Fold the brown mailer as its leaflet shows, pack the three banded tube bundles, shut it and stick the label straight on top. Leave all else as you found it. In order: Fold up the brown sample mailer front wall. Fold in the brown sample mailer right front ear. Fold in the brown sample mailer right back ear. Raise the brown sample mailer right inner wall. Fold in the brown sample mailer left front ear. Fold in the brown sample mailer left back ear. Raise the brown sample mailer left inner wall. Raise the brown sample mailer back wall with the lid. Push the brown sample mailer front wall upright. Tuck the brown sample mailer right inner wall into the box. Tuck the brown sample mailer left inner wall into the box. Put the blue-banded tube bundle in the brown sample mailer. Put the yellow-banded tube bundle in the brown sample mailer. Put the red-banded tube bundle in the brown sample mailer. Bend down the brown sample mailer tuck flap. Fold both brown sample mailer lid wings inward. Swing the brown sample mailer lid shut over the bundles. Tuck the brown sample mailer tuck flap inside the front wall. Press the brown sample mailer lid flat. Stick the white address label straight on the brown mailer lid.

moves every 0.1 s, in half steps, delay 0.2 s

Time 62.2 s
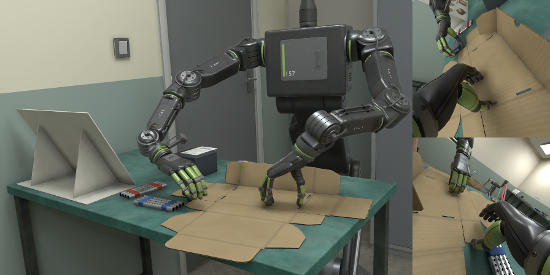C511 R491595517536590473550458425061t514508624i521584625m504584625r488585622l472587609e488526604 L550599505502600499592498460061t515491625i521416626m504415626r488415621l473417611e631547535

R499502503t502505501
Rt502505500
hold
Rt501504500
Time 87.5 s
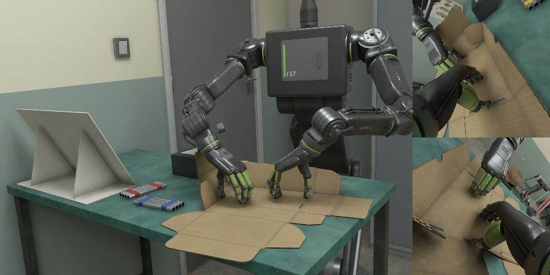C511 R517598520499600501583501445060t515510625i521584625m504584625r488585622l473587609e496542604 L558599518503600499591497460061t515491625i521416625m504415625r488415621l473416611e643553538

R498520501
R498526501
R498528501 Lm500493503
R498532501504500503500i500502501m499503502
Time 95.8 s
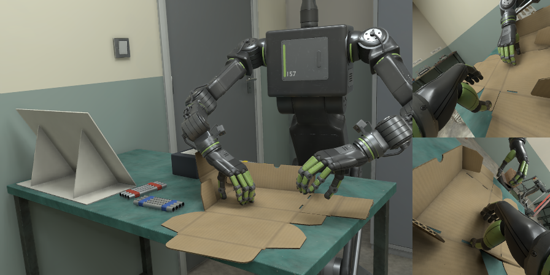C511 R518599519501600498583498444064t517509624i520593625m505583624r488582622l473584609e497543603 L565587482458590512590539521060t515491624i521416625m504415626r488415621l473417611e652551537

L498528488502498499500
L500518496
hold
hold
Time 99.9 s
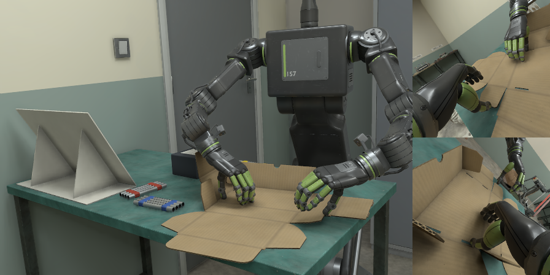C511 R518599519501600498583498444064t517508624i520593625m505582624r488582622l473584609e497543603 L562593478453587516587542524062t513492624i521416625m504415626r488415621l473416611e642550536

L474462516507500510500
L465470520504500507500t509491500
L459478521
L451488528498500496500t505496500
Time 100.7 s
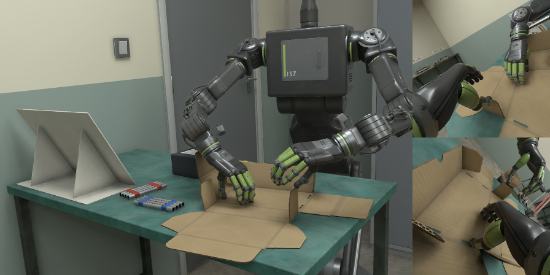C511 R518599519501600498583498444064t517508624i520593625m505582624r488582622l473584609e497543603 L548580486452586517587543525053t521483624i521416625m504415626r488415621l473416611e641551536

L455538521482500469500t496507500e469482492
L464538517485500476500t497505500
L472536512489500483500t497503500l499497499
L486524507495500491500
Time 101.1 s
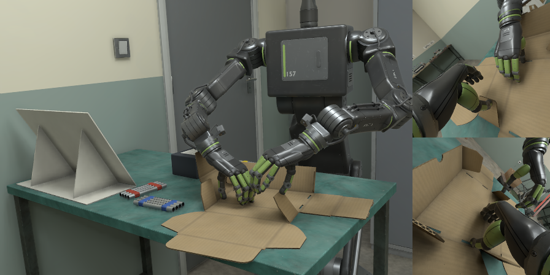C511 R518599519501600498583498444064t517509624i520593625m505582624r488582622l473584609e497543603 L538587491473596506595525521060t517490624i521416625m504415626r488415621l473416611e635548535

L495510503t498500500
hold
Lt499500501
Lt500499501
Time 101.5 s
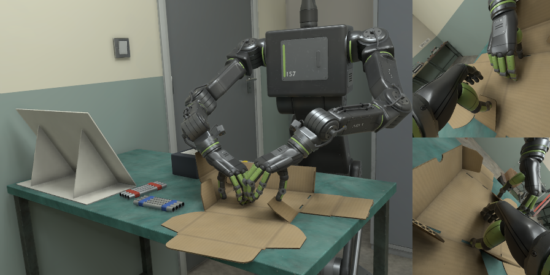C511 R518599519501600498583498444064t517508624i520593625m505582624r488582622l473584609e497543603 L535591493479598503596520520062t515492624i521416625m504415626r488415621l473417611e631547535

hold
L501502497
Lt500499500
Lt500499500
hold
Lt500498499
hold
L503496496
L515480490499498498500
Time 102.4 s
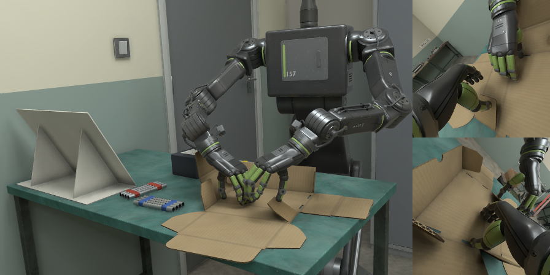C511 R518599519501600498583498444064t517508624i520593625m505582624r488582622l473584609e497543603 L536591492479598503596520520061t515491625i521416625m504415626r488415621l473417611e631547535

L529468483t501500500
L547468473499500498500
L558470465
L560468464
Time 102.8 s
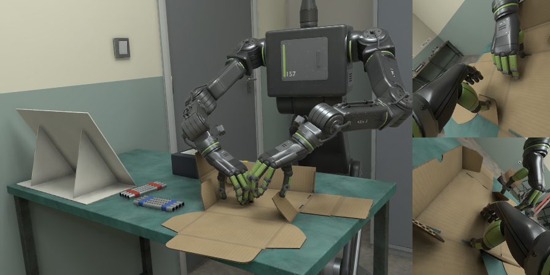C511 R518599519501600498583498444064t517509624i520593625m505582624r488582622l473584609e497543603 L539587491480598502596519521060t515490624i521416625m504415626r488415621l473417611e634546534

L564470471501504502500
L572484487503512505500t500501500
L582506502506520508500
L588522513506526512500
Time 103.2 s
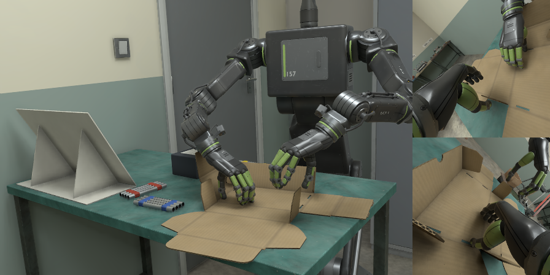C511 R518599519501600498583498444064t517508624i520593625m505582624r488582622l473584609e497543603 L553580484479598502596520519060t515490624i521416625m504415626r488415621l473417611e644543531

L591530518505528518500
L592534522502528517500
L589532524501526515500
L590524525501524515500
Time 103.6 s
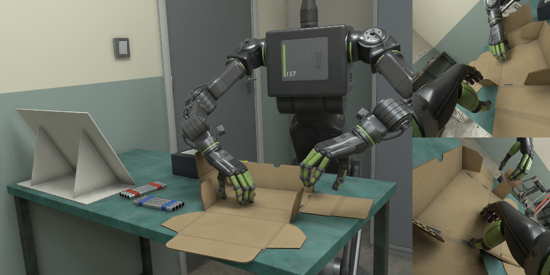C511 R518599519501600498583498444064t517508624i520593625m505582624r488582622l473584609e497543603 L569582486473596508596527505060t515491624i521416625m504415626r488415621l473417611e657547535

L584518526501522515500
L565522520502516512500
L543528514502512508500e518502509
L520530508
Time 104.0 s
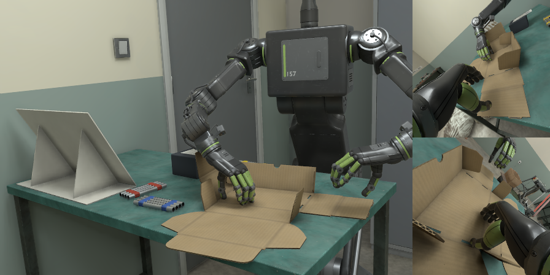C511 R518599519501600498583498444064t517508624i520593625m505582624r488582622l473584609e497543603 L591588493461591515590541486060t515491624i521416625m504415626r488415621l473417611e669551541

L507526501502502499500
L500516500
hold
hold
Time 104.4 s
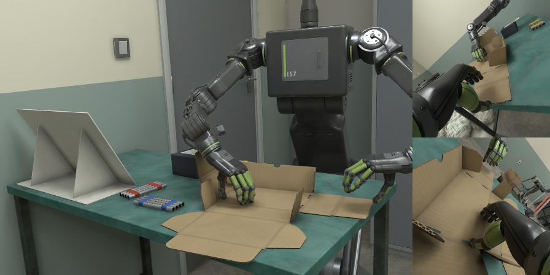C511 R518599519501600498583498444064t517508624i520593625m505582624r488582622l473584609e497543603 L597594495458589518588545482060t515491624i521416625m504415626r488415621l473417611e671552543

hold
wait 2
L496498500
hold
hold
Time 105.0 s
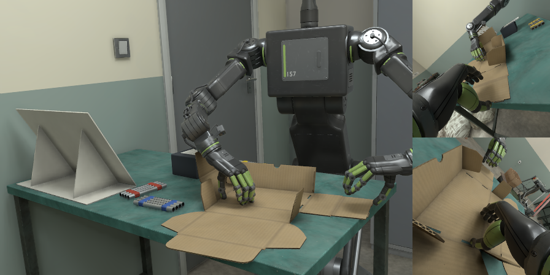C511 R518599519501600498583498444064t517508624i520593625m505582624r488582622l473584609e497543603 L597594495459589519588544482060t515491624i521416625m504415626r488415621l473417611e670552543

R499520512
R497504515
R501488520
R510476524t500511499i500493500
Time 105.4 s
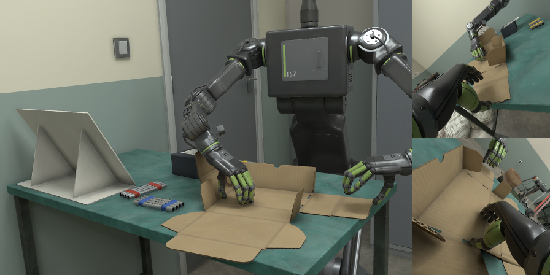C511 R517599519501600499583499444062t516511625i520591625m504584624r488582622l473584609e497543604 L597594495459589519588544482060t515491624i521416625m504415626r488415621l473417611e671552543

R519478537t500499500i500495499r500503500l500503500
R522492552t500486501i500501500m500503501
R521502554
R511502535t500491500m500502500
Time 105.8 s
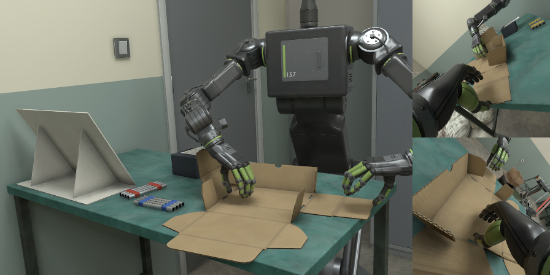C511 R520596525499600501583501445045t515521624i521581625m504582625r488584622l473586609e493543609 L597594495459589519588544482060t515491624i521416625m504415626r488415621l473417611e671552543

hold
hold
R505498506498500496500
R511498512495500496500
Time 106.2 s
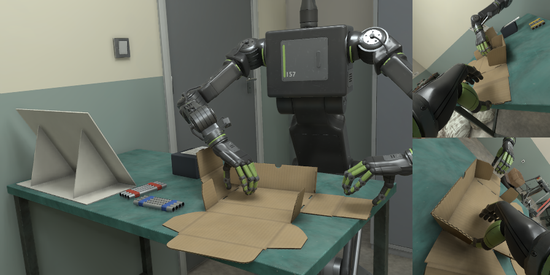C511 R522596531499600500583501445059t515510624i521584626m504584625r488585622l473587609e490545615 L597594495459589519588544482060t515491624i521416625m504415626r488415621l473417611e671552543

R511506517
R507514514
R504512512
R500504504
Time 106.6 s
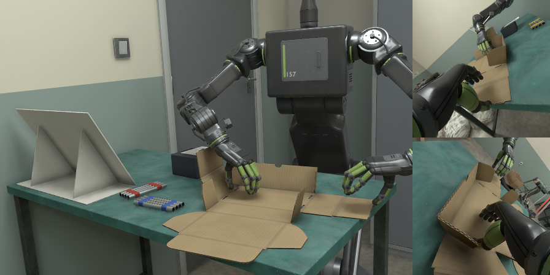C511 R524597533501600499583499444059t515510624i521584626m504584625r488585622l473587609e489546618 L597594495459589519588544482060t515491624i521416625m504415626r488415621l473417611e671552543

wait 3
Rt499499500
R500498504
hold
hold
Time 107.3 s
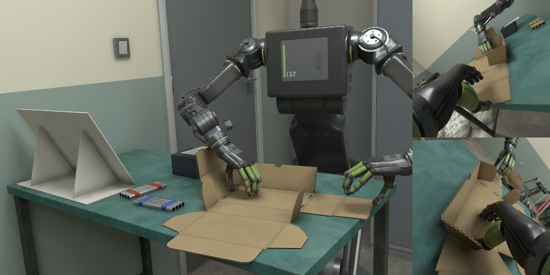C511 R524598534501600499583499444059t515510624i521584626m504584625r488585622l473587609e489547619 L597594495459589519588544482060t515491624i521416625m504415626r488415621l473417611e671552543

hold
R499502503t500499501
R499508503
R499512503
R497520504
R497524504499500498500
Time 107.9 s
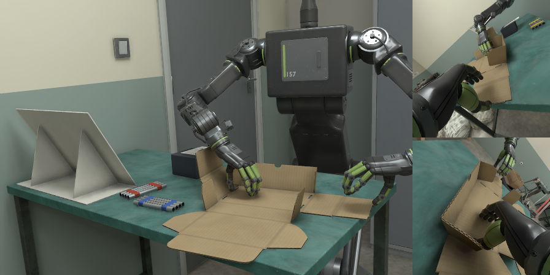C511 R524598534501600498583499444060t515509625i521584626m504584625r488585622l473587609e489547619 L597594495459589519588544482060t515491624i521416625m504415626r488415621l473417611e671552543

R498528505
R498530505t499501500
R501532506
R503532505i500502499
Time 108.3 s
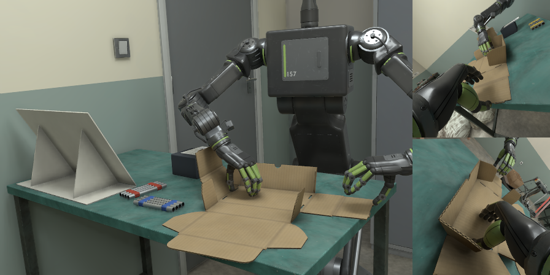C511 R525598533500600498583499444061t516507625i521583626m504584625r488585622l473587609e490547618 L597594495459589519588544482060t515491624i521416625m504415626r488415621l473417611e671552543

Rt498504500
Rt498506500i500504500
Rt498507500
Rt498508500i500504501m500501501
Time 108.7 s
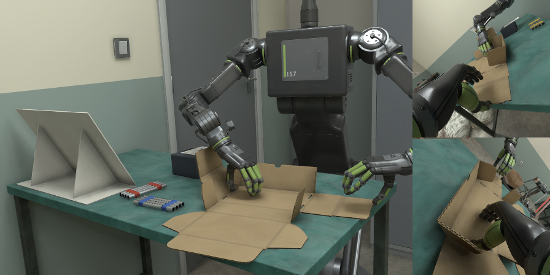C511 R525599533500600498583499444063t516505624i521582625m504584625r488585622l473587609e490547617 L597594495459589519588544482060t515491624i521416625m504415626r488415621l473417611e671552543

Rt498509500 L500498500
R499532507t497509500i500504500 L504498500
Rt497510500i500504500 L506498499500502500500
Ri500504500
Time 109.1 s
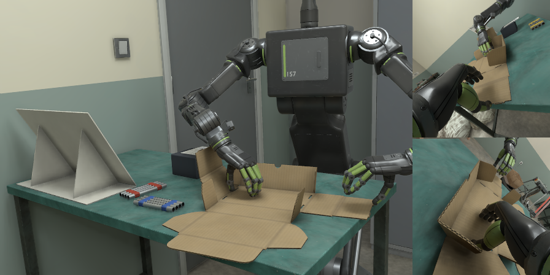C511 R525599533500600498583499444063t516505624i521583625m504584625r488585622l473587609e490547618 L597594495459589519588544482060t515491624i521416625m504415626r488415621l473417611e671552543

Rt497511500i500504500
Rt497512500m500500501
Rt497513500
L497502499
Rt497514500 L497506499
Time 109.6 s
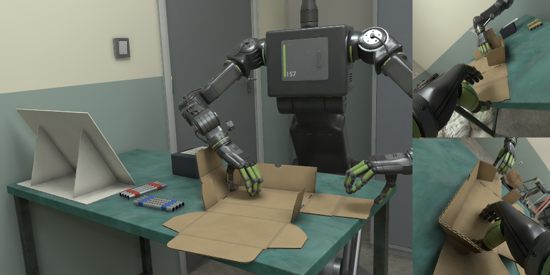C511 R525599533500600498583499444064t516506624i521585625m504585625r488585622l473587609e490547618 L598594495459589519587544481060t515491624i521416625m504415626r488415621l473417611e671551543

Rt496515500 L499510498
Ri500501500 L499510498
Rt496516500i500500501m501500502 L497508499
Rt496517500i500499501 L497504499
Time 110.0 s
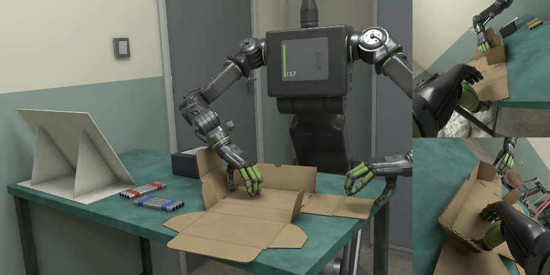C511 R525599533500600498583499444065t516506624i521587625m504585625r488585622l473587609e490547618 L598595495459589519588544481060t515491624i521416625m504415626r488415621l473417611e670552543

hold
Rt496516499i500498500
Rm500500501
hold
R501534506i500498499 L494498501
L490498503
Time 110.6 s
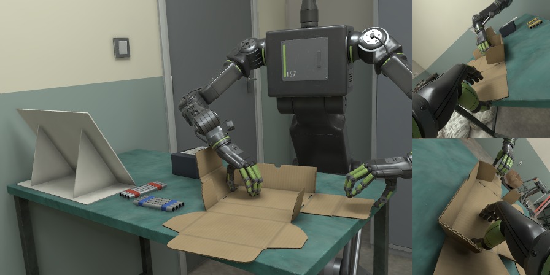C511 R525598533500600498583499444061t515509625i521586626m504585626r488585622l473587609e490547618 L598596495459589519588544481060t515491624i521416625m504415626r488415621l473417611e670552543

Rm500499501 L488500504
Ri500501500 L488500504
L488500504
L488500504
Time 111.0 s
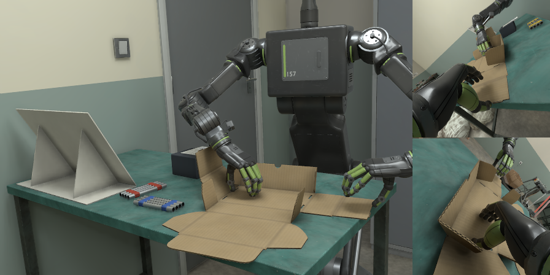C511 R525598533500600498583499444060t515509625i521583625m504585626r488585622l473587609e490547618 L597596496459589519588544481060t515491624i521416625m504415626r488415621l473417611e670552543

Rm500499500 L488502506
L488504506t500498501
L501502497t501496501
Lt502494501
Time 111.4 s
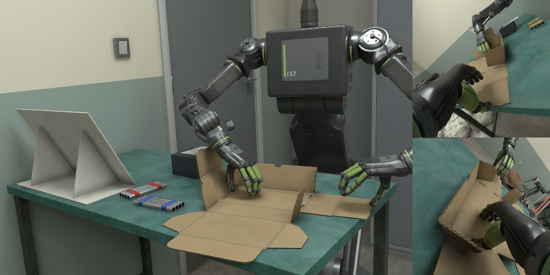C511 R525598533500600498583499444060t515509625i521584625m504585626r488585622l473587609e490547618 L595595497459589519588544481064t514494624i521416625m504415626r488415621l473417611e670553543

Rm500498501 Lt502495500
hold
Lt501496500
L496502500
L494504501
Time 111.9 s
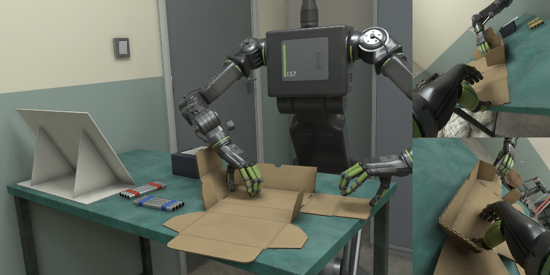C511 R525599533500600498583499444060t515509624i521584625m504585625r488585622l473587609e490547618 L596595496459589519588544481061t515492624i521416625m504415626r488415621l473416611e670553543

L488506502t501496500
L486508503
L486506503502498504500t501494500
Rt497515498 L490500503503498505500
L490488503506500508500t501491500
L490474503508500512500t502490500
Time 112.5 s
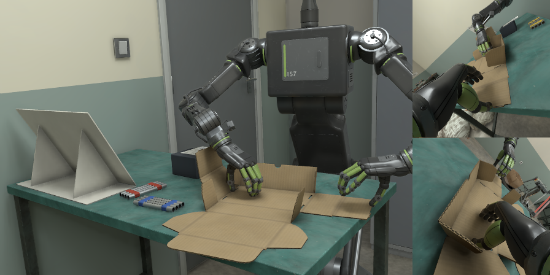C511 R525599533500600498583499444060t515509624i521584625m504585625r488585622l473587609e490547618 L595595497459589518588544481064t515495624i521416625m504415626r488415621l473416611e670553543

Rt498515499 L487460505507500514500t502488500
L480456508507500514500t503485500
Rt498516499m501498501 L471456513506500512500t503483500
L464462517505500509500t504481500
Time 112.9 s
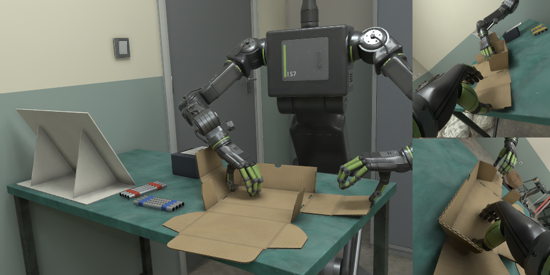C511 R525599533500600498583499444061t515508624i521584625m504584625r488585622l473587609e490547618 L594590497454586522585550483068t513498624i521416625m504415626r488415621l473416611e670553543

L462474518504502507500t504479500
L466488518t504478500
Lt504477499
Lt503479499
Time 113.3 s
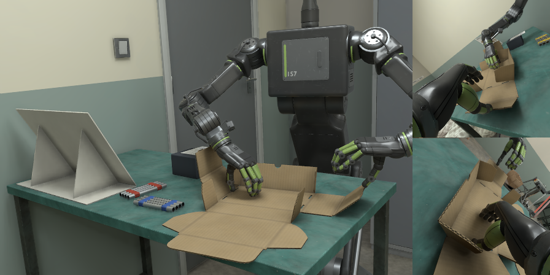C511 R525599533500600497583499444061t515509624i521584625m504584625r488585622l473587609e490547618 L590581499450583523583554484068t514498624i521416625m504415626r488415621l473416611e671552543

Rt498517500i500500501 Lt500490499
L491510500502498504500t498501501
Lt496509502
Ri500499499 Lt495513502
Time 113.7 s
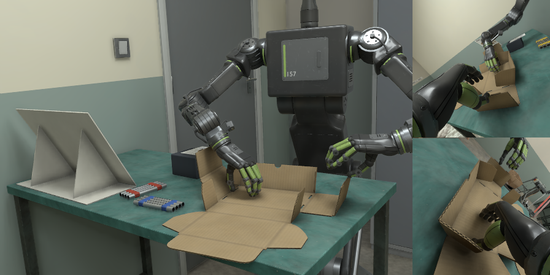C511 R525599533500600497583499444060t515509624i521585625m504585625r488585622l473587609e490547618 L588580501449583525582555484041t520471622i521416625m504415626r488415621l473416611e670553543

Rt497515499 Lt494516502
Rm500496500 Lt494518502
L506510495t493519501
L522506486t493519501l500497499
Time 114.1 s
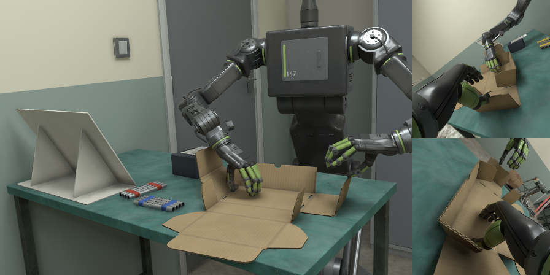C511 R525598533500600498583499444059t515510625i521584625m504585626r488585622l473587609e490547618 L587579501448582524582556485045t519476623i521416625m504415626r488415621l473416611e670553544

Rt498515499 L534516478t495516500
Rt498515499 L542530472499500498500t500504500
Rm500496501 L535546477498500496500t503496500
L515558490498500496500t503493500
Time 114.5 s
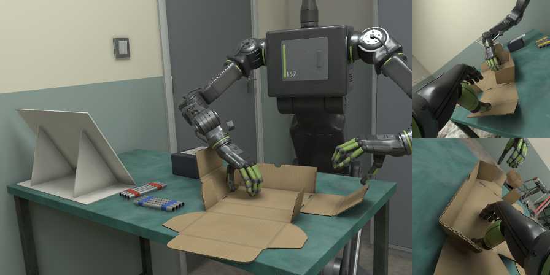C511 R525599533500600498583499444060t515510625i521584625m504585625r488585622l473587609e490547618 L592581498449582524582556485066t512496624i521416625m504415626r488415621l473416611e671552543

L486554507e486510503
L456534523501500502500
L440514531502500504500
L434504534
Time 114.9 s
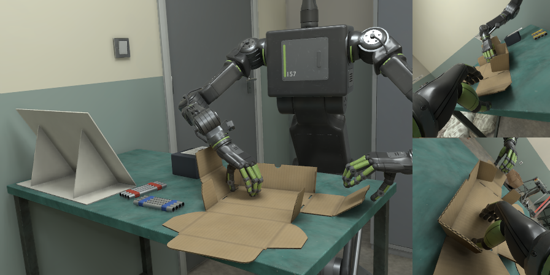C511 R525599533500600498583499444060t515509625i521584625m504585625r488585622l473587609e490547618 L596592496450583524583554484061t514492624i521416625m504415626r488415621l474416611e668553543

Rt498515498m500496500 L442484528499500498500
L458460519497500495500
L468446517494500488500
L463446519489500479500t502495500
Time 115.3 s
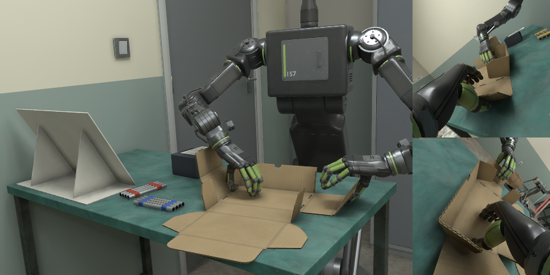C511 R525599533500600498583499444060t515509624i521584625m504585625r488585622l473587609e490547618 L583592503449583524582555484061t514492624i521416625m504415626r488415621l474416611e665557546

Ri500501501 L454454524484500474500t502494500
L447462528483498473500t503493500
L443470530485498472500t502493501
Rt498516499 L440478531485500472500e462472466
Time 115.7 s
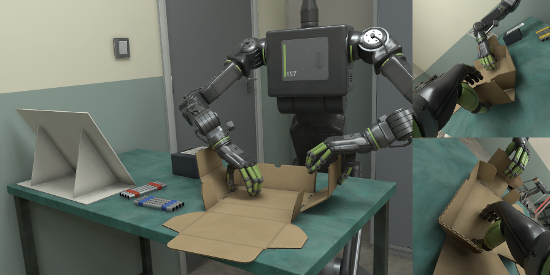C511 R525599533500600498583499444060t515508624i521584625m504584625r488585622l473587609e490547618 L576582507462591517589541480064t514494624i521416625m504415626r488415621l474416611e667553542

Rt498516500i500501500 L438488532485500472500t502494501
L438496532486500473500
L439504530489500479500t503495500l499497498
L441512529492500484500l499497498
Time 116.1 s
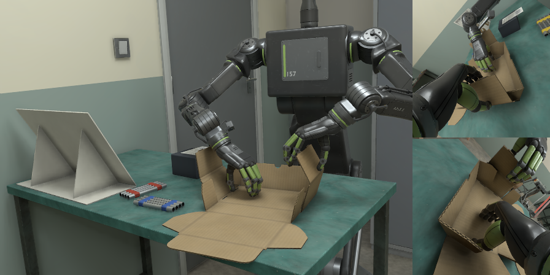C511 R525599533500600498583498444060t515509624i521584626m504584625r488585622l473587609e490547618 L566577513481598507595520477061t514491625i521416625m504415626r488415621l474416610e659547535

L449514527494498489500l498497498
L459512521l498496497
Rm501497501 L472508512
L487506505t503490500l499498498
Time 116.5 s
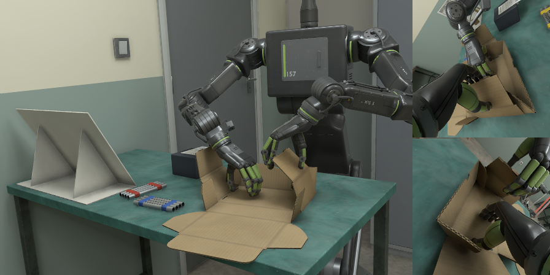C511 R525599533500600498583499444059t515509624i521584626m504584625r488585622l473587609e490547618 L553579520498600498597502476064t514494625i521416625m504415626r488415621l473415610e646545533

Rt499515499 Ll500500501
Ll501502501
Lt501496499l501502501
Rm500498500 Lt500497499
